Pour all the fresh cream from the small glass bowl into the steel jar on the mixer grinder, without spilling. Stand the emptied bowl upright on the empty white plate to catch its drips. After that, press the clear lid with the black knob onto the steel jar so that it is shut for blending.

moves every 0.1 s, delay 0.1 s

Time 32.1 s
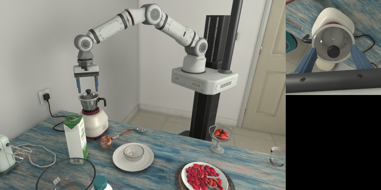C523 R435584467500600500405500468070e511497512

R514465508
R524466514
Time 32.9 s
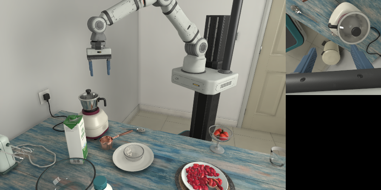C523 R450568476500600500405500469070e524476520

hold
hold
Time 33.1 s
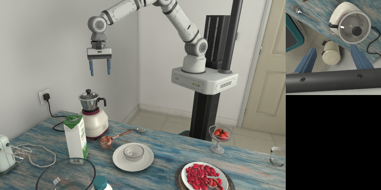C523 R450568476500600500405500469070e524476520

hold
hold
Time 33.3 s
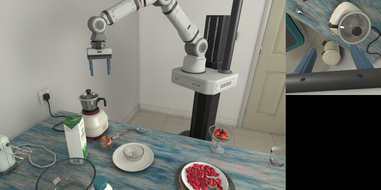C523 R450568476500600500405500469070e524476520

hold
hold
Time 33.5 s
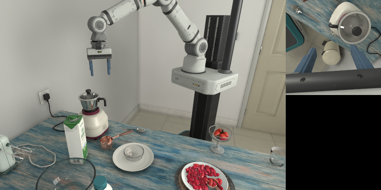C523 R450568476500600500405500469070e524476520

hold
hold
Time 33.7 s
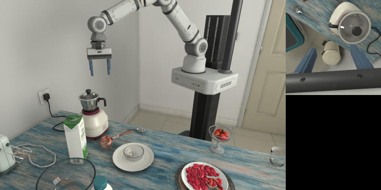C523 R450568476500600500405500469070e524476520

hold
hold
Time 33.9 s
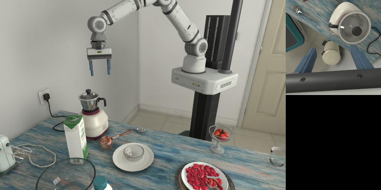C523 R450568476500600500405500469070e524476520

hold
hold
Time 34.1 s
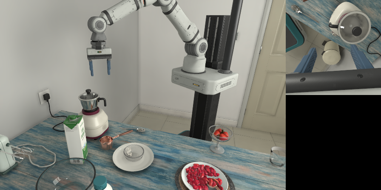C523 R450568476500600500405500469070e524476520

hold
hold
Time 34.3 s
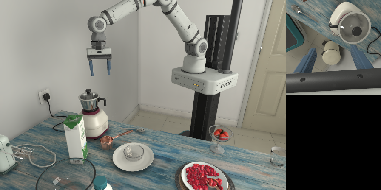C523 R450568476500600500405500469070e524476520

hold
hold
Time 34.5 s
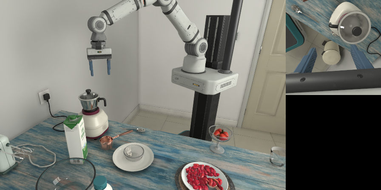C523 R450568476500600500405500469070e524476520

done
